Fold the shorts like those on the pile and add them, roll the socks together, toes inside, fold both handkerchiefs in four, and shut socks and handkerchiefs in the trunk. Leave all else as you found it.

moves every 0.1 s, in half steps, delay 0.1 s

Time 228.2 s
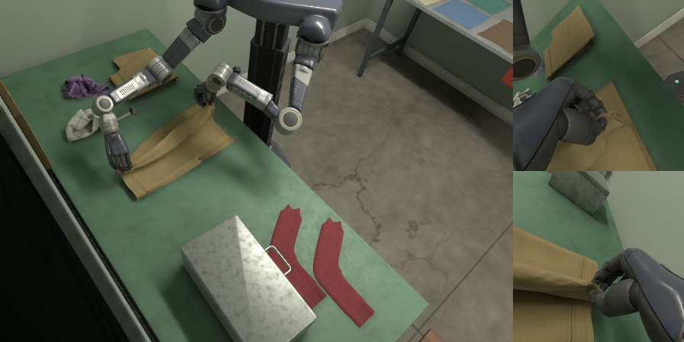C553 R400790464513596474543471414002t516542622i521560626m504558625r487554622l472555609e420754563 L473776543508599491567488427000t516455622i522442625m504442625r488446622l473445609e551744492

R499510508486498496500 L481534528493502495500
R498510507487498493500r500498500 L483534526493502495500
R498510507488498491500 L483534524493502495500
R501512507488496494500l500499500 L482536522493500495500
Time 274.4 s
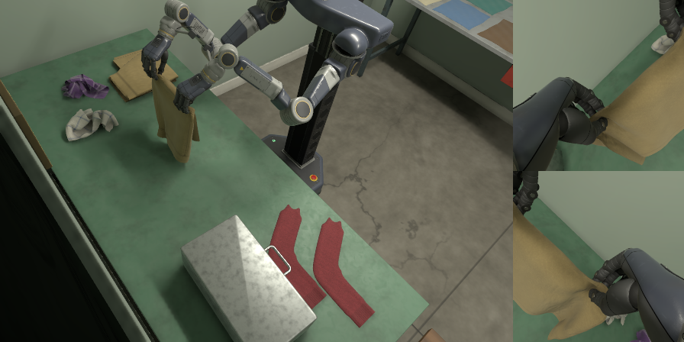C553 R427729526493599486441484421002t517543622i521561626m503560625r488554622l473556609e477743588 L457729489485599496589515542002t517456622i522438626m504438624r487444622l473442609e554722484

hold
hold
hold
hold
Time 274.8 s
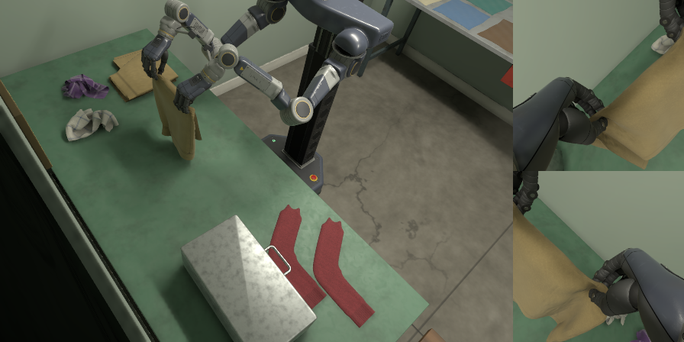C553 R427729526493599486441484421002t517543622i521561626m503560625r488554622l473556609e477743588 L457729489485599496589515542002t517456622i522438626m504438624r487444622l473442609e554722484

hold
hold
hold
hold
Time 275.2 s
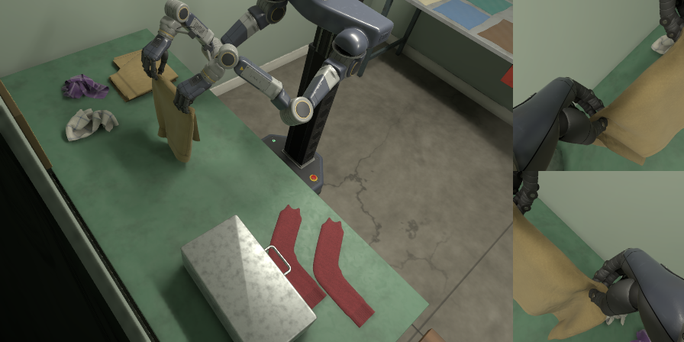C553 R427729526493599486441484421002t517543622i521561626m503560625r488554622l473556609e477743588 L457729489485599496589515542002t517456622i522438626m504438624r487444622l473442609e554722484

hold
hold
hold
hold
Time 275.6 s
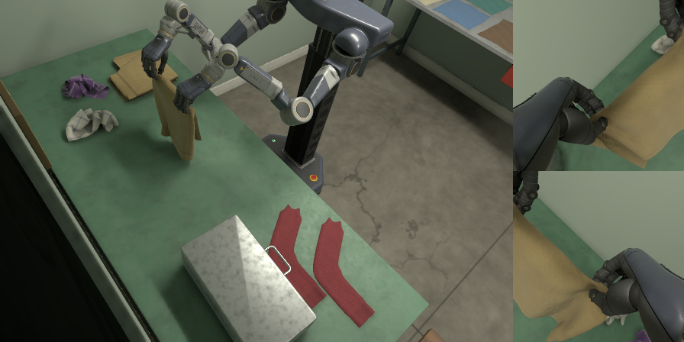C553 R427729526493599486441484421002t517543622i521561626m503560625r488554622l473556609e477743588 L457729489485599496589515542002t517456622i522438626m504438624r487444622l473442609e554722484

hold
hold
hold
hold
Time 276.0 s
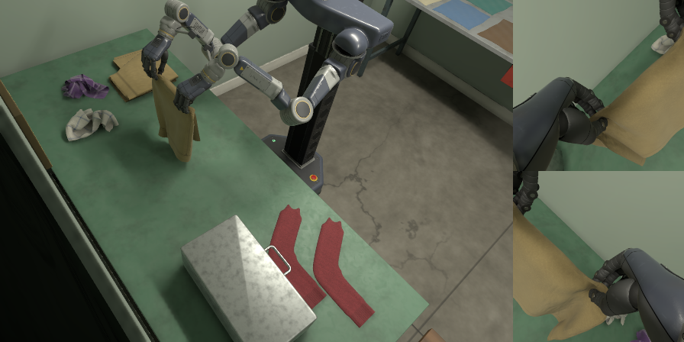C553 R427729526493599486441484421002t517543622i521561626m503560625r488554622l473556609e477743588 L457729489485599496589515542002t517456622i522438626m504438624r487444622l473442609e554722484

hold
hold
hold
hold
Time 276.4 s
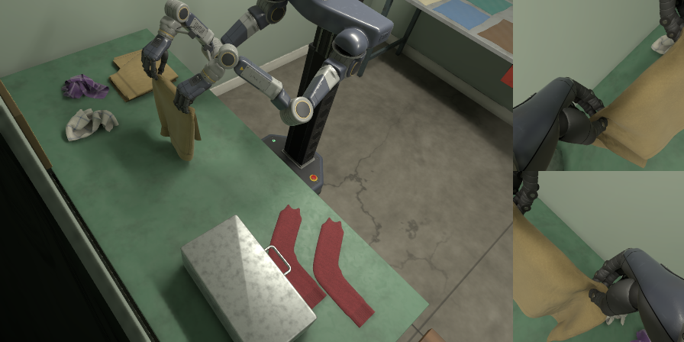C553 R427729526493599486441484421002t517543622i521561626m503560625r488554622l473556609e477743588 L457729489485599496589515542002t517456622i522438626m504438624r487444622l473442609e554722484

hold
hold
hold
hold
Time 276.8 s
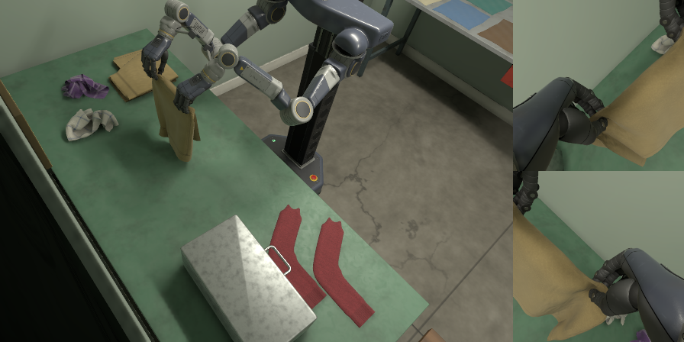C553 R427729526493599486441484421002t517543622i521561626m503560625r488554622l473556609e477743588 L457729489485599496589515542002t517456622i522438626m504438624r487444622l473442609e554722484

hold
hold
hold
hold
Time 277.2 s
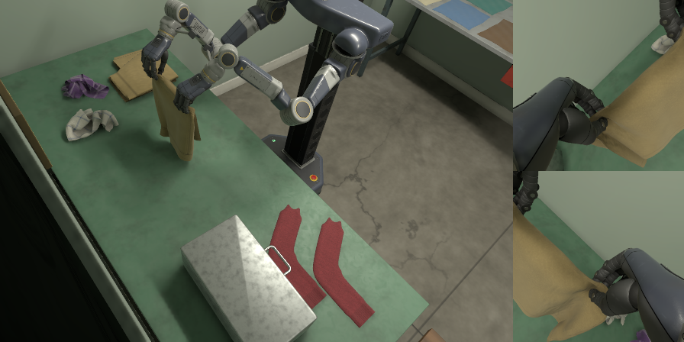C553 R427729526493599486441484421002t517543622i521561626m503560625r488554622l473556609e477743588 L457729489485599496589515542002t517456622i522438626m504438624r487444622l473442609e554722484

B500495500
B500488500
B500479500
B500471500
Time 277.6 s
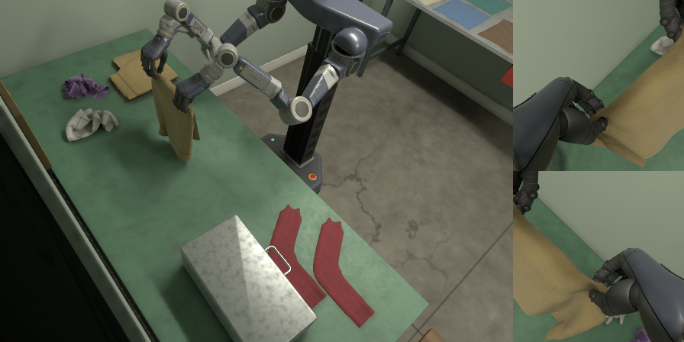C553 R425728528493599486441484421002t517543622i521561626m503560625r488554622l473556609e475743590 L455729491485599496589515542002t517456622i522438626m504438624r487444622l473442609e553722486

B500464500
B500457501
B500451501
B500446501
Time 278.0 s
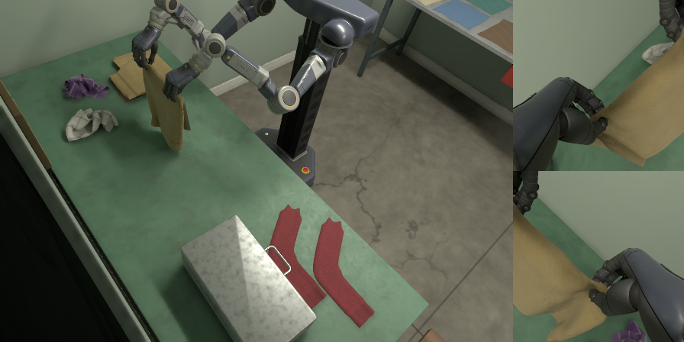C553 R414729541493599486441484421002t517543622i521561626m503560625r488554622l473556609e465743601 L444729504485599496589515542002t517456622i522438626m504438624r487444622l473442609e543722497

B500442500
B500438500
B499435501
B499433501
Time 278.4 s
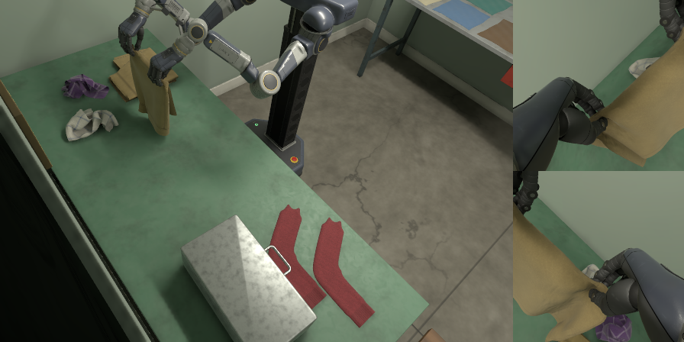C553 R397729561493599486441484420002t517543622i521561626m503560625r488554622l473556609e449743620 L427729524485599496589515542002t517456622i522438626m504438624r487444622l473442609e527722516

B500433501
B500434500
B500435500
B500437501
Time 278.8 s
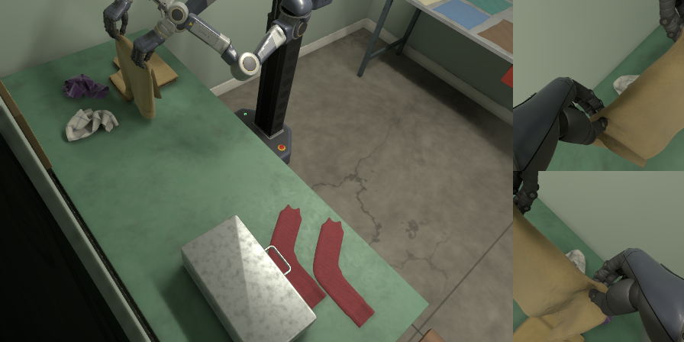C553 R378729583493599485442484420002t517543622i521561626m503560625r488554622l473556609e430743643 L408729547485599496589515542002t517456622i522438626m504438624r487444622l473442609e508722539

B500440501
B500445501
B500450500
B500456500
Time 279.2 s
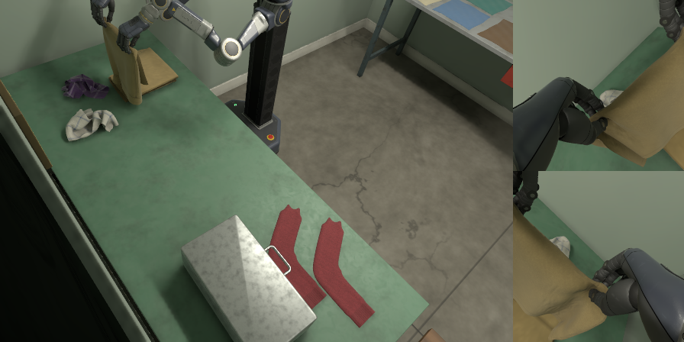C553 R361729603493599485442484420002t517543622i521561626m503560625r488554622l473556609e413743663 L392729566485599495589515543002t517456622i522438626m504438624r487444622l473442609e491722559

B500463500
B500470501
B500477501
B500485500
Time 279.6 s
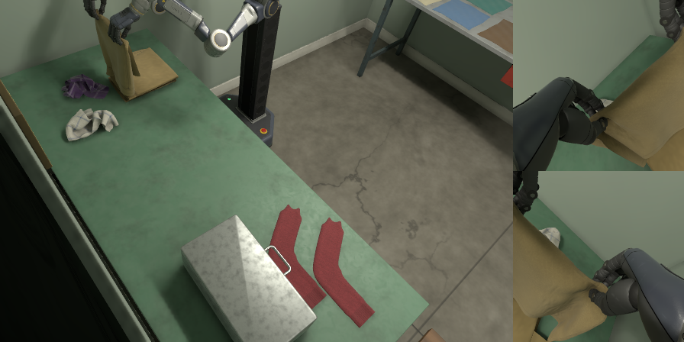C553 R351729614493599485442484420002t517543622i521561626m503560625r488554622l473556609e402743675 L382729578485599495589515543002t517456622i522438626m504438624r487444622l473442609e480722572

B500493500
hold
hold
hold
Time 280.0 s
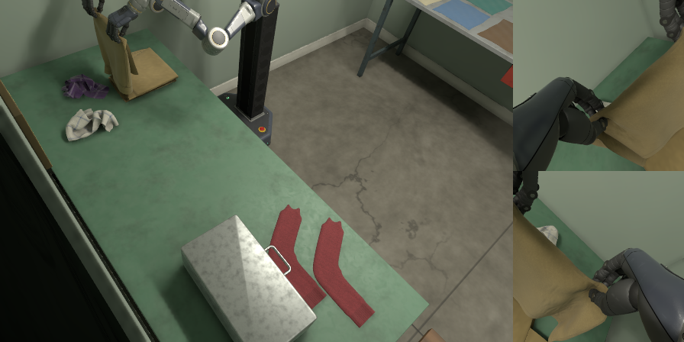C553 R350729616493599485442484420002t517543622i521561626m503560625r488554622l473556609e399743678 L380729579485599496589515543002t517456622i522438626m504438624r487444622l473442609e478722575

hold
hold
R501498503
hold
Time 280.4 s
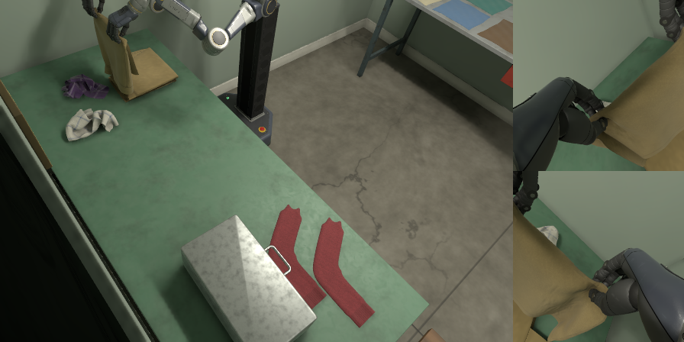C553 R350729616493599485442484420002t517543622i521561626m503560625r488554622l473556609e399743678 L380729579485599496589515543002t517456622i522438626m504438624r487444622l473442609e478722575

hold
L504498500
hold
hold
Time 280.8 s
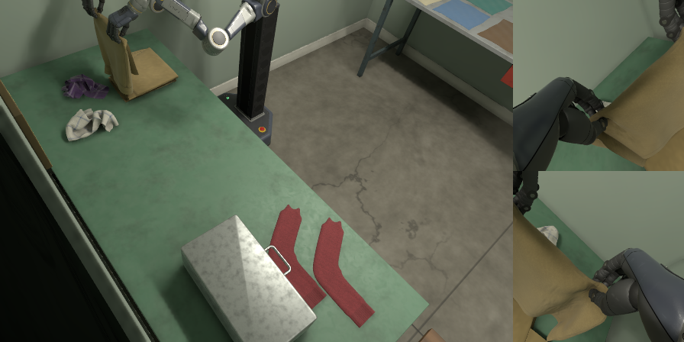C553 R350729616493599486442484420002t517543622i521561626m503560625r488554622l473556609e399743678 L381729579485599496589515543002t517456622i522438626m504438624r487444622l473442609e478722575

hold
hold
R482498490499500502500 L481498490499500502500
R461498479497500503500 L459498478498500504500
R454498476496500505500 L454498474496500505500
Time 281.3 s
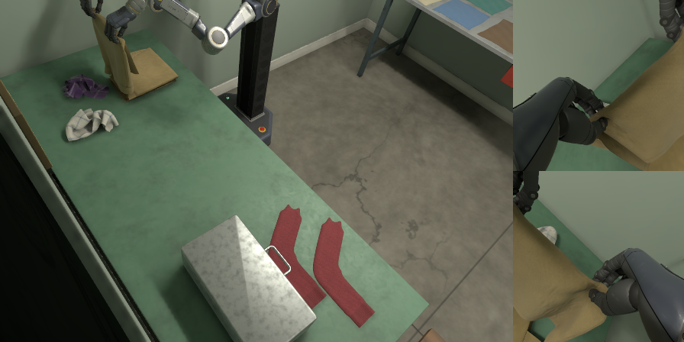C553 R347729614493599485442484420002t517543622i521561626m503560625r488554622l473556609e399743678 L377729578485599495589516543002t517456622i522438626m504438625r487444622l473442609e477721575

R456498477 L457496478496502505500
R463498480496502505500 L463494480496502505500
R470496483496502505500 L469496480496500505500
R476498485496500505500 L474496485495500507500
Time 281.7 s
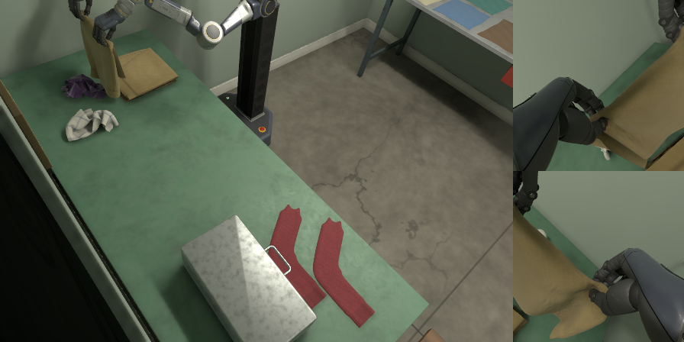C553 R337729609490598483442480421002t517543622i521561626m503560625r488554622l473556609e397738677 L368729572482598493589519542002t517456622i522438626m504438625r487444622l473442609e472718579

R479500487495500507500 L478498486495500507500
R483506489495502507500 L484504487495500507500
R489512491494502508500 L489512489494500508500
R492528492493500510500 L495528491494500508500
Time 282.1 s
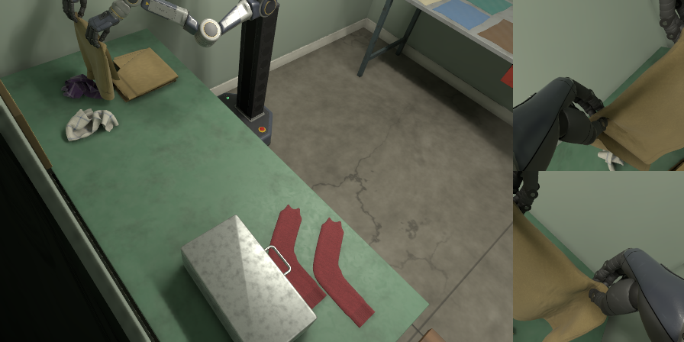C553 R332730606486597479443475422002t517543622i521561626m503560625r488554622l473556609e397737676 L362730569478597490588525541002t517456622i522438626m504438625r487444622l473442609e470717581

R497540497492500509500 L498540495492500509500
R504542502492500509500 L503544499492500509500e519534491
R509538508494500508500 L510540507493500510500
R518534514494500508500 L521534513494500508500
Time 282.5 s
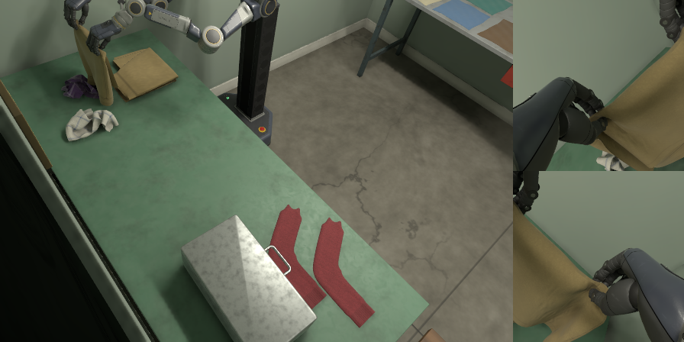C553 R331739605480594474445467423002t518544622i521561626m503560625r488554622l473556609e400745679 L361739568471594484586533539002t517456622i522438626m504438625r487444622l473442609e473724580

R525532519492500508500 L527532518492500508500
R526532522492500508500 L528530521492500508500
R526530522495500507500 L526530522495500507500
R526530522495500507500 L526530520496500505500
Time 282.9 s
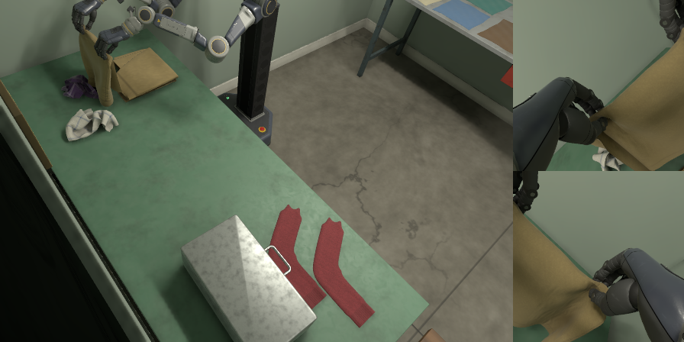C553 R336746609474592470447460425002t518544622i521561626m503560625r488554622l473556609e407756683 L366746572465592480584540537002t517455622i522438626m504438625r487444622l473442609e479733578

R526528522495500507500 L528528521496500505500
R529526523496500505500 L530526521495500507500
R527522522496500505500 L528522521495500507500
R518512514 L519512512i498519493
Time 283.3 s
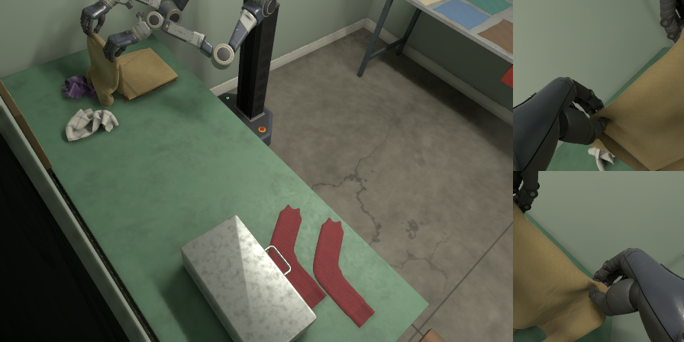C553 R341752613470589466449455427002t518544622i521561626m503560625r488554622l473556609e414765689 L371752576461589477582545536002t517455622i522438626m504438625r487444622l473442609e485742578

hold
L502500501
hold
hold
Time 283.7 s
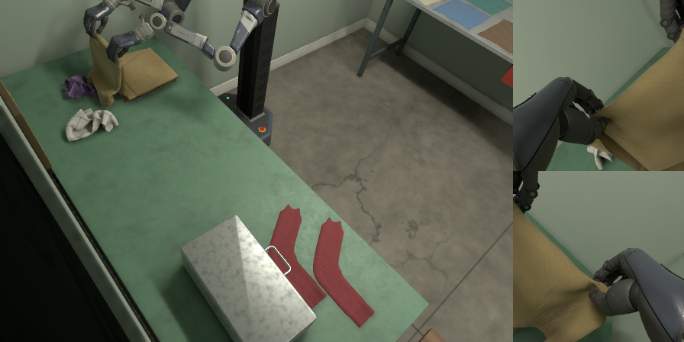C553 R342754614470589466449454427002t518544622i521561626m503560625r488554622l473556609e417767690 L372754577461589476582546535002t517455622i522438626m504438625r487444622l473442609e487744579

hold
hold
hold
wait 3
R505498504 L506498502
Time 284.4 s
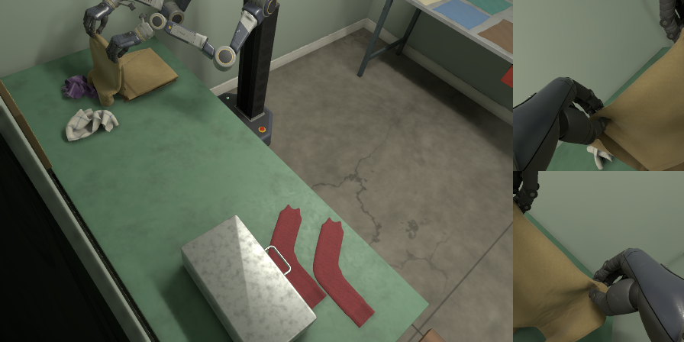C553 R342753614470589466449455427002t518544622i521561626m503560625r488554622l473556609e417767690 L372754577461589476582545535002t517455622i522438626m504438625r487444622l473442609e487744579

R518500514499500502500 L519498510
R531502524 L533500520499500502500e520514498
R538502529498502504500 L538502527497500503500e525518498
R537502531 L540504528e523520501
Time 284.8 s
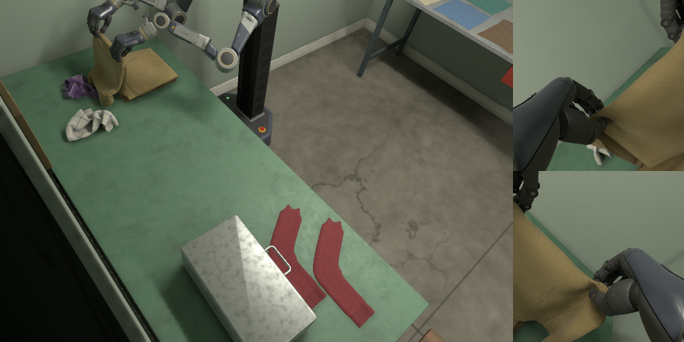C553 R346754617469588465450454427002t518544622i521561626m503560625r488554622l473556609e419769692 L377754580460588476581546535002t517455622i522438626m504438625r487444622l473442609e489746578

R535506530499500502500 L538506527499500502500e522522505
R533508529499500502500 L535506526499498502500e522522505
R533510529497500503500 L535508526497500503500e521524507
R533510529497500503500 L537510526497500503500e523524508
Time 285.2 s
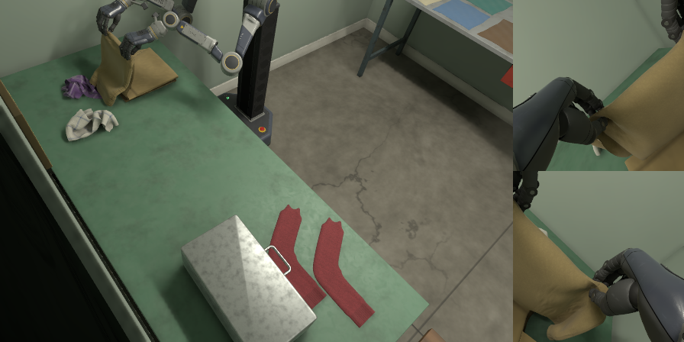C553 R354756623467587464450452428002t518544622i521561626m503560625r488554622l473556609e426774696 L384755586458587475580548535002t517455622i522438626m504438625r487444622l473442609e494751579

R535512530498500504500 L537512526
R533514529498500504500 L534514527497500503500
R531516528497500503500 L535518526497500503500
R531518528497500503500 L533520525497500503500
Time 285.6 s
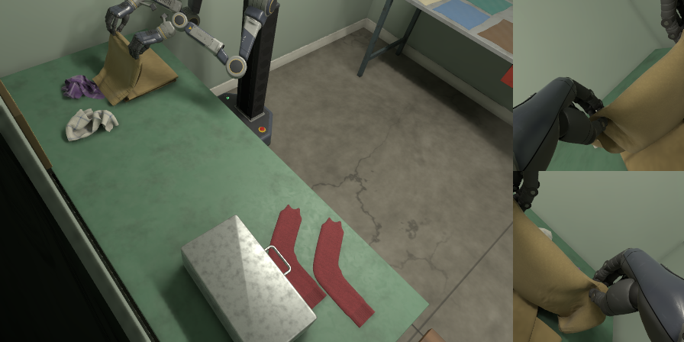C553 R361759629465586462452449429002t518544622i521561626m503560625r488554622l473556609e435779702 L392759592456586473579551533002t517455622i522438626m504438625r487444622l473442609e500757582

R531520528498500504500 L533520525
R530520528498500504500 L533520525498500504500
R530522526497502503500 L532522522497500503500e530524517
R530524526 L530524521497500503500e530522517
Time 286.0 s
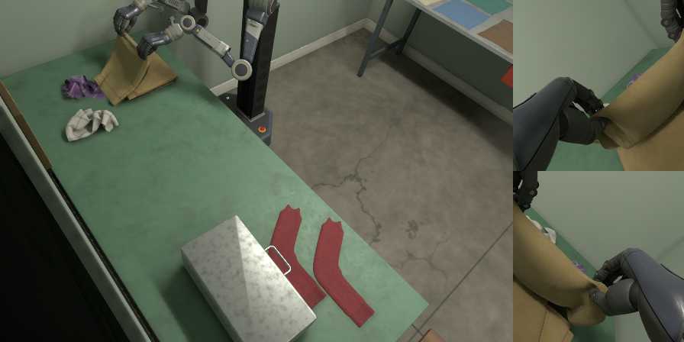C553 R368763634463584461453446430002t518544622i521561626m503560626r488554622l473556609e446781707 L398763598454584472578554532002t517455622i522438626m504438625r487444622l473442609e506764586

R528526525498500504500 L530526521497498503500e532524522
R526528526498500504500 L529528523
R526530526497500503500 L527530522497500503500
R525530524497500503500 L528530521
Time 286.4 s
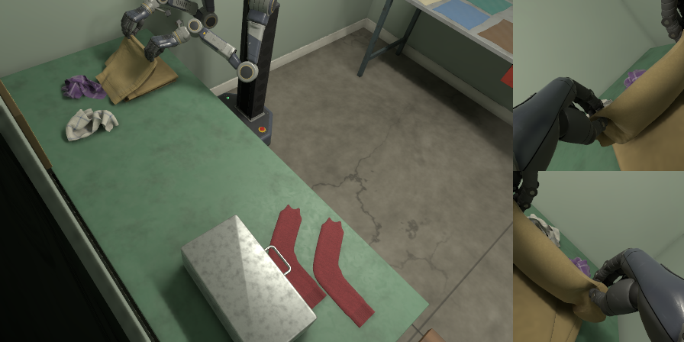C553 R374769639461583459454444431002t518544622i521561626m503560626r488554622l473556609e458782713 L404769602453583469577556532002t517455622i522438626m504438625r487444622l473442609e513769591

R525530524 L528530521497500501500
R525530524498502504500 L526532520497500501500
R523532523 L526532520498500504500e538514527
R523534523498500504500 L527532518498500504500
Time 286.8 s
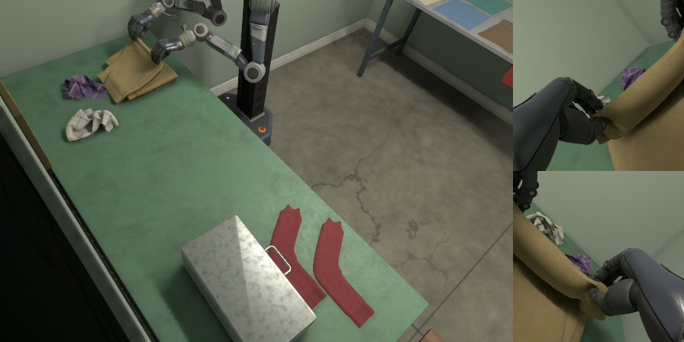C553 R379776644459581458455442432002t518544622i521561626m503560626r488554622l473556609e470780718 L409776607451581468576558531002t517455622i522438626m504438625r487444622l473442609e522774598

R521534522 L525534517497500501500
R522536520497500503500 L523536516497500501500
R521536517497500503500 L522538516497500503500
R518538519498500504500 L520540515497500503500
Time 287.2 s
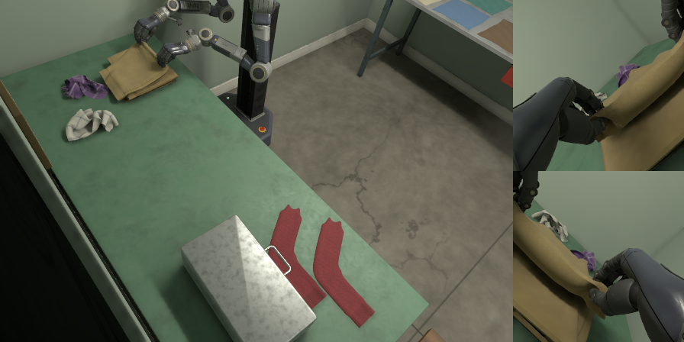C553 R384784647458579456457440433002t518544622i521561626m503560626r488554622l473556609e480777723 L414783611449579467574560530002t517455622i522438626m504438625r487444622l473442609e529776602

R517540516498500504500 L520540515497500503500
R515540515497502503500 L519538512
R509524510 L512524507
hold
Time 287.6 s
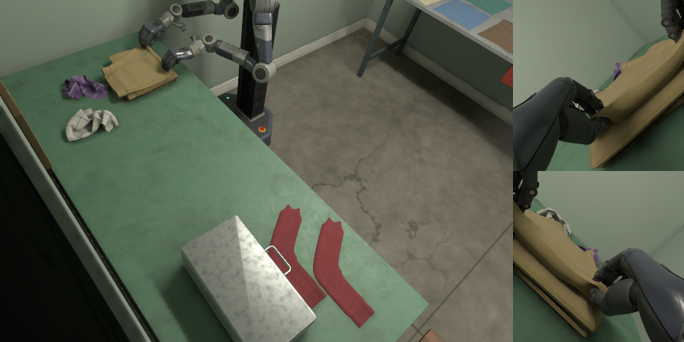C553 R387791650456578455458438434002t518544622i521561626m503560626r488554622l473556609e486774728 L418791613447578466573562528002t517455622i522438626m504438624r487444622l473442609e533774600

R500502504
hold
L503502499
hold
R499502502500500500500 Lm500506498
hold
R502500505 L504502500498500499500
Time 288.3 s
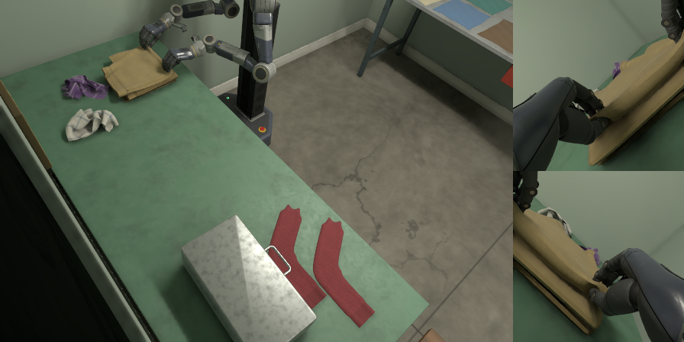C553 R387792650456577455458438434002t518544622i521561626m503560626r488554622l473556609e486773728 L418791614447578466573562528002t517455622i522438626m504439625r487444622l473442609e533774599

R509500508 L510502502497500501500t501479489l500501500
R513502510499500502500 L516502504
R515502511 L519502506
R517502511 L519502506498498499500
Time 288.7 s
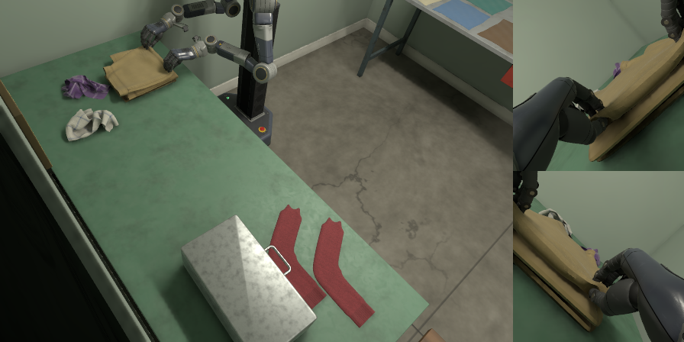C553 R389792651455577454459437434002t518544622i521561626m503560626r488554622l473556609e488772730 L420792614446577465572563528002t517455622i522437626m504439625r487444622l473443609e534773598

R517500511499500502500 L520502504497498501500
R513502510 L518502503m500507497
hold
hold
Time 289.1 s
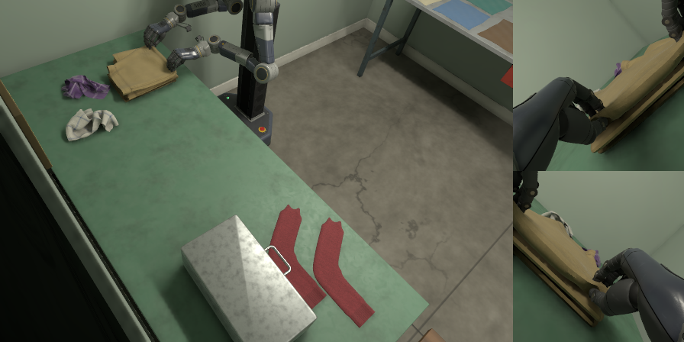C553 R392792653455576454460436434002t518544622i521561626m503560626r488554622l473556609e491770733 L423792616446576464572564527002t517455622i522437626m504439625r487444622l473443609e535772596

hold
hold
R502498501500500500500 L502498501500500500500
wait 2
R501500503
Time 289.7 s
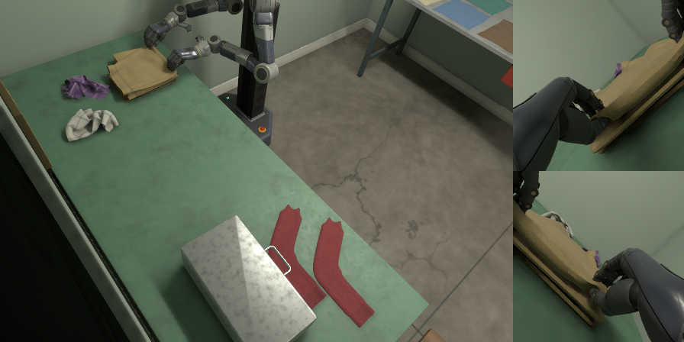C553 R392792653455576454460436434002t518544622i521561626m503560625r488554622l473556609e491770733 L423792616445576464571564528002t517455622i522438626m504439625r487444622l473443609e535772596

R502498501 L502498501500500500500
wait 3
Rr500499499 Lt502479490
Rt500512494i499488496m501495498r500503500l499503500 Lt500488494i498514495m500503498r500498500l500496500
Rt498495500i499499498m501503499r500510500l499510500 Lt499506500i499502498m500497500r500492500l499490500
Rt497482502i500507500m501509500r500509499l500513500 Lt498519502i499494499m500493500r501493499l500491500
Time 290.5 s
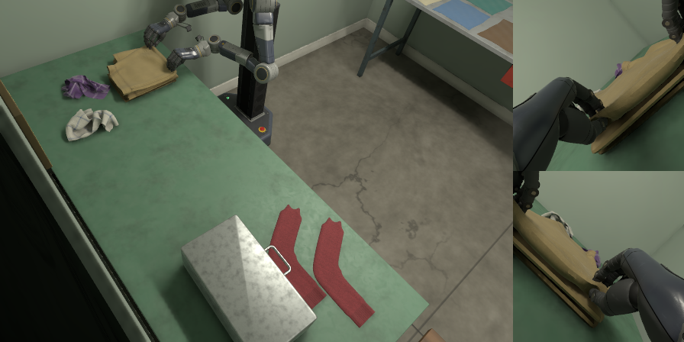C553 R392792652455576454460436434002t518544622i521561626m503560626r488555622l473556609e491770733 L423791616445576464571565528002t517455622i522438626m504439625r487443622l473442609e535772596

Rt498481502i500509500m500509500r500512499 Lt498520503i500492500m500492501r500489499l500491500
Rt498483501i500509500r500508500l501507500 Lt499517502i500492500l501493500
R502500501t500494501i500503500l500504500 L501500503t500506500i500497500l500495500
Lt500501500l500498500
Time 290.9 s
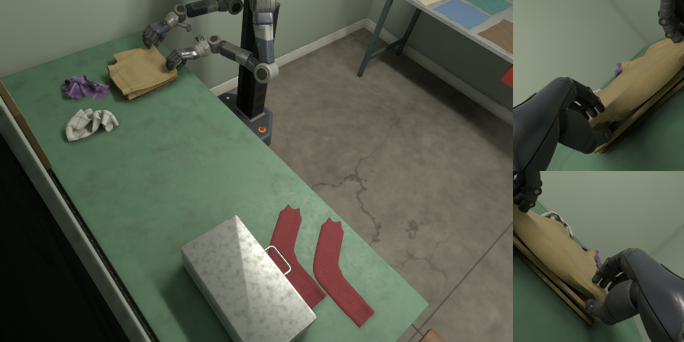C553 R392792653455576454459436434029t515525624i521569625m504569625r488568621l473570609e491770733 L423792615445576464571564528029t515475625i521430626m504431625r488431621l472430609e535772596

Rt500502500 Li500501500
Ri500499500 Lt500499500
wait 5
L499498502499500497500
hold
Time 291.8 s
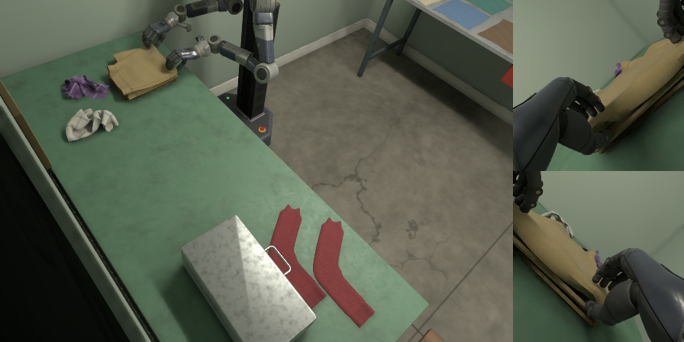C553 R392792653455576454459436434030t515525624i521569625m504570625r488570622l472572609e491770733 L423792616445576464571564528030t515476624i521431625m504430625r487430621l472428609e535772596

hold
hold
R511498511t500499500i500501500r500501500l500501500 L517502507t500501500i500499500l500499500
R521498522500502500500t500497500i500502500m500502500r500502500l500502500 L529504514t500502500i500498500m500498500r500498500l500498500
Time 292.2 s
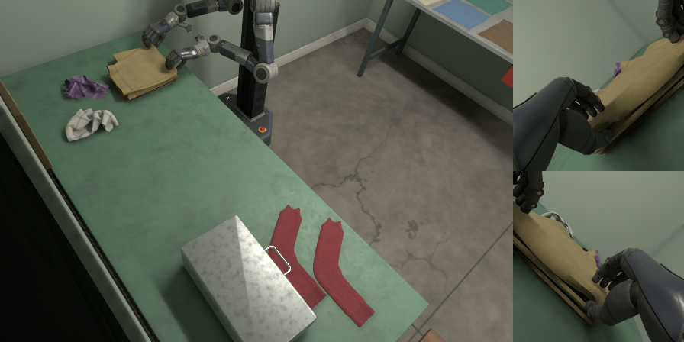C553 R392792653455576454459436434030t515525624i521569625m504570625r488570622l472572609e491770733 L422792616446576464572563527030t515476624i521431625m504430625r487430621l472428609e534772596

R526496526r500502500 L533500520
R528496525t500497500i500503500m500503500r500502500l500502500 L530496521t500502500i500498500m500497500r500497500l500497500
R527496522i500502500r500502500l500502500 L527494522t500502500
R526494520501500498500i500502500m500502500r500502500l500502500 L526492522503498499500t500502500i500498500l500498500e494494489
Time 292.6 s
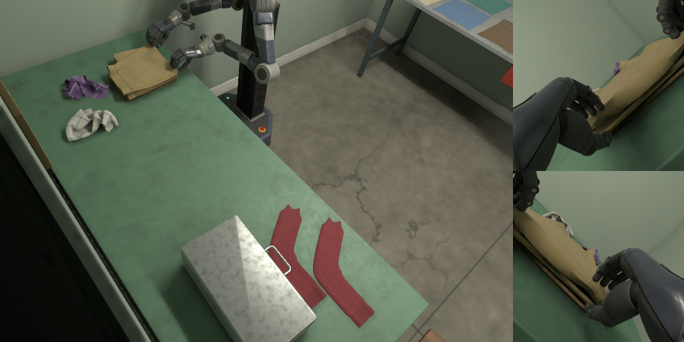C553 R397791657455576454459436435035t515522624i521572625m504572625r488572622l472574609e496765737 L429792619446576464572564527034t515478624i521428625m504428625r487428621l472426609e536770593

R525486517502500496500 L525486519503500497500m500499500e484490480
R523480516504500495500t500498500i500501500m500501500r500502500l500502500 L523482518504500495500t500502500m500499500r500499500l500498500e481490479
R522476514504500495500i500501500m500501500r500501500 L522476516504500495500i500499500l500499500e486494487
R521474511 L519472512503500497500e489494489
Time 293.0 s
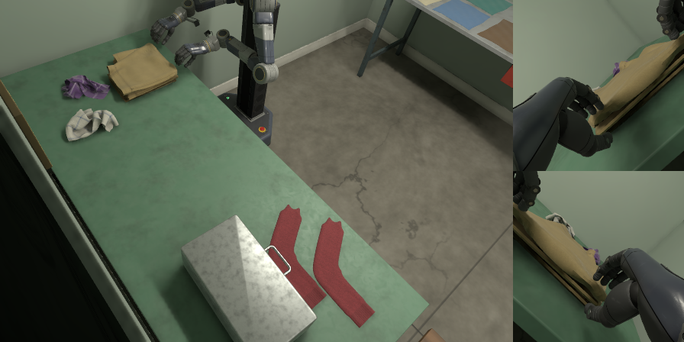C553 R403789661456578456457438434038t515520624i521574625m504574625r488574622l472576609e501760740 L434789624448578466573562529038t515480624i521426625m504426626r487426621l472424609e533769590

R515482506501500498500 L513482510e491496492
L505494504
hold
hold
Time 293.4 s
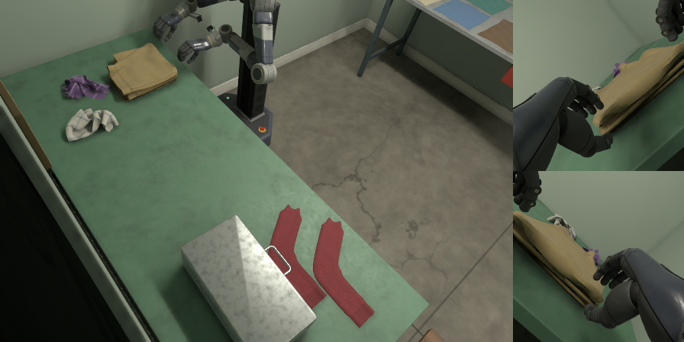C553 R406785663458579457456440433040t515519624i521574625m504574625r488575622l472577609e504757740 L437785626449579467574560530040t515481624i521426625m504426626r487426621l472423609e531768588

hold
hold
B500501500
B500504500
B500509500
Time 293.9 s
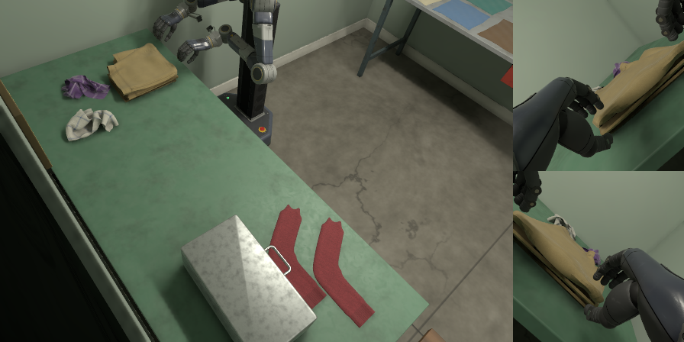C553 R406785663458579456456440433040t515519624i521574625m504574625r488575622l472577609e504757740 L437786625449579467574560530040t515481624i521426625m504426626r487426621l472423609e531768588

B500514500
B500518500
B500523500
B500527499
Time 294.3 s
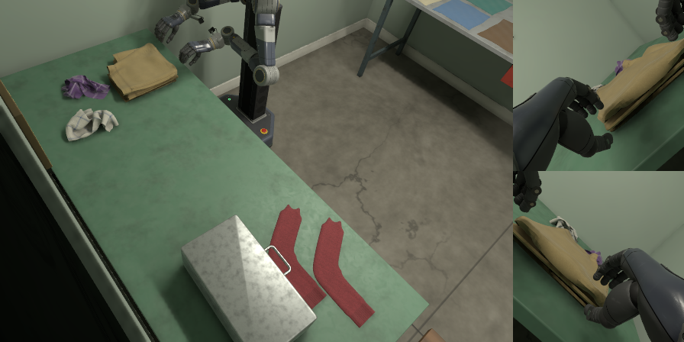C553 R409785659458579456456440433040t515519624i521574625m504574625r488575622l472577609e508757736 L440786621449579467574560530040t515481624i521426625m504426626r487426621l472423609e535768584

B500531499
B500536499
B500540500
B501543500
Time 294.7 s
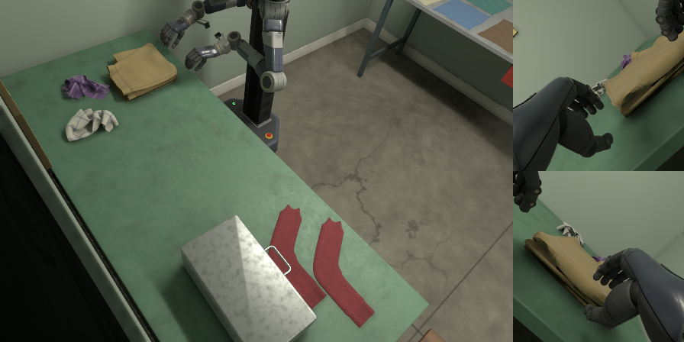C553 R418785649458579456456440433040t515519624i521574625m504574625r488575622l472577609e517757726 L449786611449579467574560530040t515481624i521426625m504426626r487426621l472423609e544768574

B501547499
B500551499
B500554499
R504498502 B500557499
